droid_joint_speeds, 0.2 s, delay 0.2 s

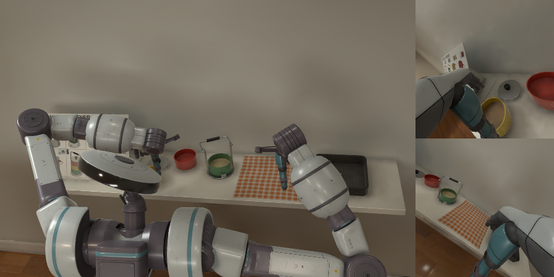R joints 23 76 57 134 88 -101 33, 471 -456 217, 0 0 -100, 100 0 0, 119, tips 21 -14 152, 30 130 154, 6 130 155. L joints 155 34 -111 126 73 -105 132, 662 124 108, 12 12 -99, -68 -72 -17, 119, tips 22 13 152, 30 -127 154, 5 -130 154. Torso joints 284. Base. Camera -809 -496 1270, 80 19 -57, 15 -98 -12

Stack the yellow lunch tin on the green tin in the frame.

[0.00, 0.00, 0.00, 0.01, 0.00, 0.00, 0.01, 0.00, 0.000, 0.000, 0.000, 0.000, 0.000, 0.000, 0.000, 0.000, 0.000, -0.01, 0.02, 0.00, 0.01, -0.02, 0.02, 0.00, 0.00, 0.000, 0.000, 0.000, 0.000, 0.000, 0.000, 0.000, 0.000, 0.000, 0.000, 0.000, 0.000, 0.00]
